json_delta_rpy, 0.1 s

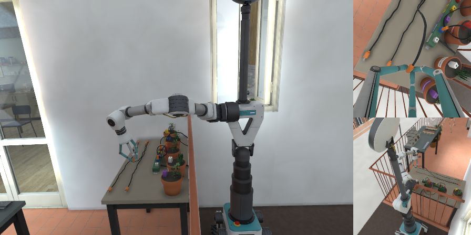R 204 -704 174, -20 22 -96, 1 98 22, 5, tips 0 -19 197, 3 2 199, -3 3 199. Base. Camera 1339 -369 746, -96 -6 -27, -4 100 -6

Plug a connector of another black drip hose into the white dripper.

{"arm": {"position": {"x": -5.8, "y": 13.6, "z": 4.7}, "rotation": {"roll": -0.2, "pitch": 3.7, "yaw": -2.0}, "grip": 0.42}}
